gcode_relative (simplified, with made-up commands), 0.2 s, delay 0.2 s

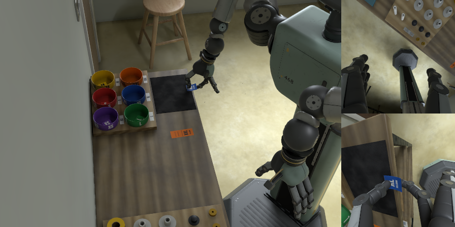R 103 -507 830, 25 -16 -95, -80 52 -30, 16, tips 0 -26 144, 23 98 133, 0 8 147, -23 100 131. L 448 186 1183, 0 0 -100, 0 -100 0, 126, tips 0 76 145, 23 -74 147, 0 -74 147, -23 -74 147. Base. Camera 1073 473 2172, -43 -51 -74, -76 65 0

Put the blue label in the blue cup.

T1 G91 G1 X0.9 Y-0.4 Z1.6 A0.8 B1.4 C0.0 S8.5
T1 M100 (thumb) 0.0 1.3 -0.8
T1 M100 (middle) 0.0 -2.0 -1.4
